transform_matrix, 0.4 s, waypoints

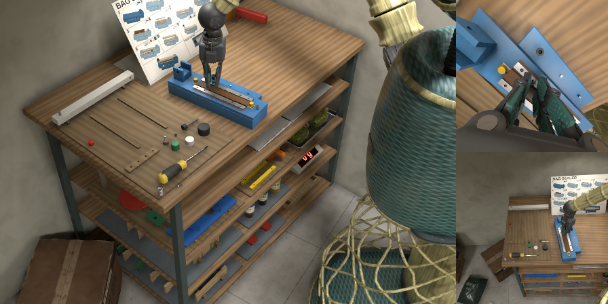R 626 -422 85, 1 5 -100, -100 9 0, 15. Base. Camera 601 1130 1276, -1 -71 -70, -100 1 0
matrix: -0.094 -0.996 0.005 0.626 -0.994 0.094 0.050 -0.422 -0.050 -0.001 -0.999 0.085; gripper: 0.015
base: 0.000 0.000 0.000

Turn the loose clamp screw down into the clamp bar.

matrix: 0.748 -0.662 -0.037 0.619 -0.662 -0.749 0.034 -0.424 -0.050 -0.001 -0.999 0.083
